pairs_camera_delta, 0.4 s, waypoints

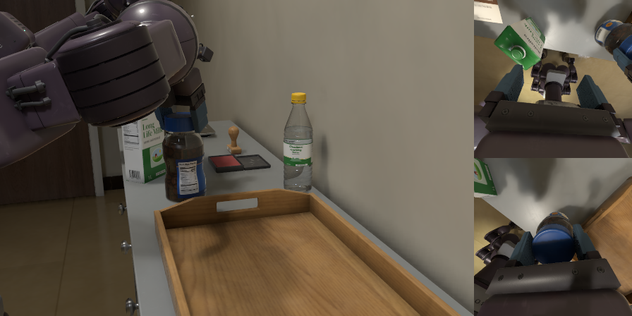R -102 -70 955, 16 81 56, 90 10 -42, 65. L -206 -206 1085, 2 96 27, 25 26 -93, 94. Camera 380, -2 -96 -27

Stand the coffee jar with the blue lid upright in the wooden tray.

R: position x=+8 y=-36 z=-28 rotation rx=-0.1 ry=-0.1 rz=+0.0 grip=-10 | L: position x=+0 y=+0 z=+0
